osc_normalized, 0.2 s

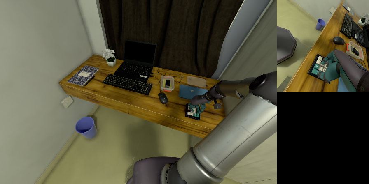R 441 -223 56, -10 -23 -97, 39 89 -25, 14, tips 15 25 124, 15 67 126, 6 43 74, -10 40 66, -22 39 60. Base. Camera 21 153 694, 68 1 -74, 1 -100 0

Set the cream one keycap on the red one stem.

[0.182, -0.051, 0.013, -0.063, 0.042, -0.481, 0.80, 0.001, 0.025, -0.006, 0.001, -0.031, -0.012, 0.000, 0.000, 0.000, 0.000, 0.000, -0.007, 0.005, 0.000, -0.006, 0.000, 0.000, 0.000]
